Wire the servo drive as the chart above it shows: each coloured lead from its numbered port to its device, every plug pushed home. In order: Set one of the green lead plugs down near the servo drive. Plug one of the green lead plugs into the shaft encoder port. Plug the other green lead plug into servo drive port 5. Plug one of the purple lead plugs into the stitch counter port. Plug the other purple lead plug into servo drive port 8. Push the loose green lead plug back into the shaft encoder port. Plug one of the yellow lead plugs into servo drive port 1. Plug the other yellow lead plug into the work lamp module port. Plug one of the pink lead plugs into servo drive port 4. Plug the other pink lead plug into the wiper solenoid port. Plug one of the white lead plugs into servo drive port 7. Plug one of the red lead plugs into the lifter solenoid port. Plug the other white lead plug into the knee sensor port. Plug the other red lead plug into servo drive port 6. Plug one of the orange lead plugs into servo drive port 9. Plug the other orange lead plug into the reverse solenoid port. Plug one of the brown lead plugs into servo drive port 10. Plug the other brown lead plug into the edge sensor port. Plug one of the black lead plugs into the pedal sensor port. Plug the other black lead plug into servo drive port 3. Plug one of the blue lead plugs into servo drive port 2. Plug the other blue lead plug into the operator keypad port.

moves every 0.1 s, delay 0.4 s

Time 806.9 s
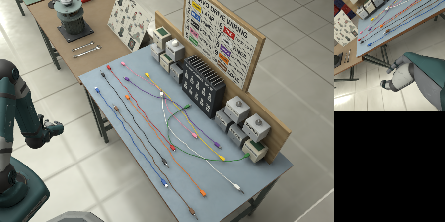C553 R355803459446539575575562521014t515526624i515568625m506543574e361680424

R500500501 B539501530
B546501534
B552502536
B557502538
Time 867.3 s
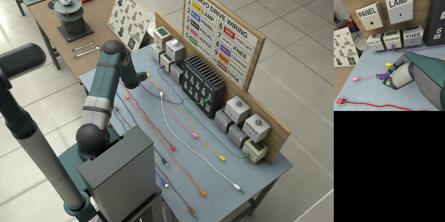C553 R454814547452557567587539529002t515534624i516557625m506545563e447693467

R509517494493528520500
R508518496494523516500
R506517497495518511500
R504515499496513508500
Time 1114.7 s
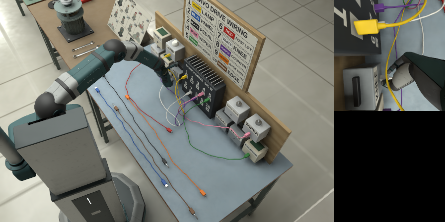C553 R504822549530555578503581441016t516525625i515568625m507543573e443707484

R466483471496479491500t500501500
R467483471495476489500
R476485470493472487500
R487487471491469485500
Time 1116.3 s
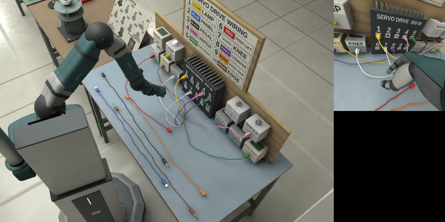C553 R485803500486593533599512510014t515526625i515568626m506543574e438669459

R507510477480472480500
R508514477479472480500
R509517477478474480500
R510520477478475480500
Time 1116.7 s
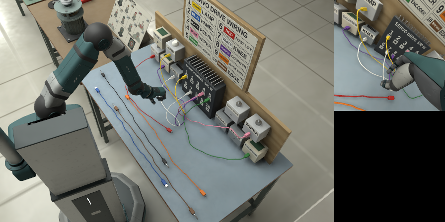C553 R488804488509600499582493556014t515526625i515568626m506543574e439668456

R510525479480478481500
R510529483482482484500
R509527488486487488500
R506521492491492492500
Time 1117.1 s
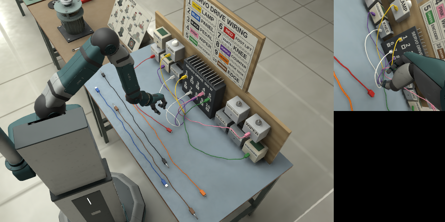C553 R493811477542588478552496585014t515526625i515568626m506543574e446676456

R503512496
R501504498499499499500
hold
hold
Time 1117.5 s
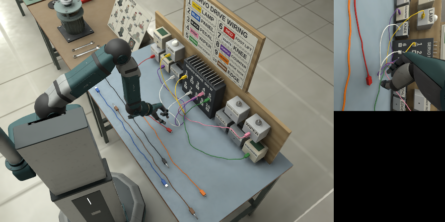C553 R497821472559576472537505593014t515526625i515568626m506543574e454688457

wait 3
R498502494500501500500
R497506487500502500500
R497511486500503500500
R498514489
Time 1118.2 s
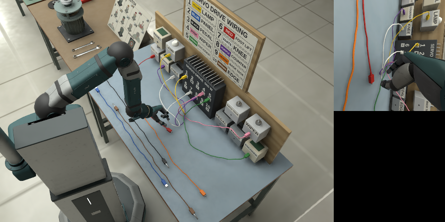C553 R497822472560575472537505593014t515526625i515568626m506543574e455690457

R499515494500501500500
R500515498
R501512500
R504507502
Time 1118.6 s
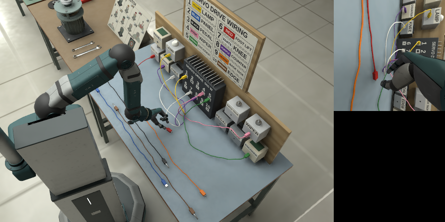C553 R496826467559575470540505592014t515526625i515568626m506543574e457694456

R505505504
R506505505
R506506505
R505507504
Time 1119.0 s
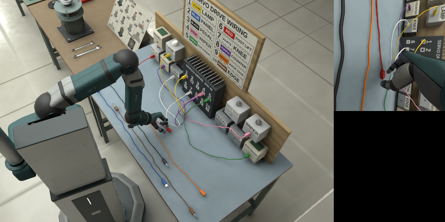C553 R497831467559575470540505591014t515526625i515568626m506543574e459699456

R503506503
R502505502
R501504501
hold
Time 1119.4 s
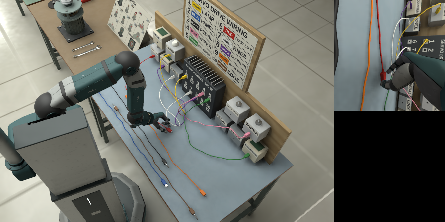C553 R499833469559575470540505592014t515526625i515568626m506543574e460702457

R499501500
hold
hold
Rt500506500i500495500
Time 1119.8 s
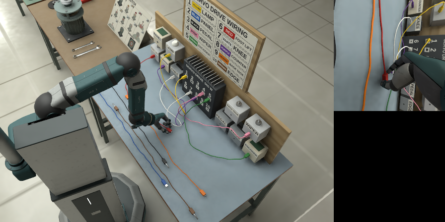C553 R500835469559575470540505592014t515526625i515568625m506543574e460703457

hold
Rt500506500i501494500
Rt500505500i501493500
Rt500505500i501493500
Rt500505499i501492499
Rt500507498i501490497
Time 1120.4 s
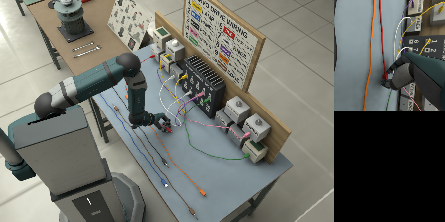C553 R500835469559575470540505592008t515531625i515565626m506543574e460703457

Rt501514496i503484495m500500497
Rt502519494i504480493
R500501499i503481493m501500497
Rt502518494m501500497
